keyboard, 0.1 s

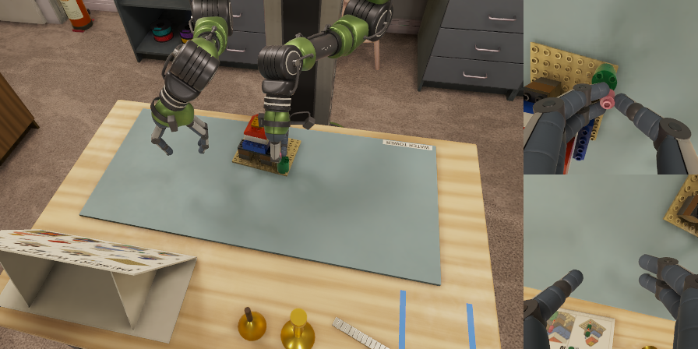R -229 676 601, 0 100 0, 99 0 15, 60, tips 0 -39 146, 12 38 147, -12 38 147. L -5 731 612, 0 100 0, -18 0 -98, 5, tips 0 11 145, 12 -10 146, -12 -12 146. Base. Camera 816, -5 80 60, 100 6 0

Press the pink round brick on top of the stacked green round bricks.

L> f2 s1 i1 x5
